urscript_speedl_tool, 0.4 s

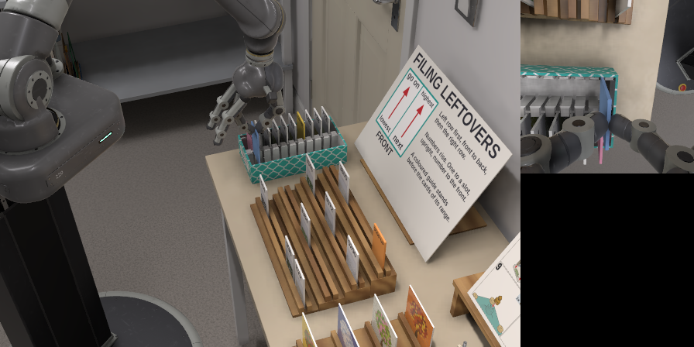R -62 1014 1303, -10 99 -3, -96 -11 -27, 0, tips 0 -11 175, 30 95 175, 0 11 177, -30 98 175. Base. Camera 1946, -3 67 75, 100 5 0

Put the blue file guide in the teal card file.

speedl(in_tool([-0.005, -0.009, 0.085, 0.00, 0.00, 0.00]), a=5)
rq_move(255)
set_thumb([0.000, 0.000, 0.000])
set_index([0.000, 0.000, 0.000])
set_middle([0.000, 0.000, 0.000])
set_ring([0.000, 0.000, 0.000])
set_base([0.000, 0.000, 0.000])
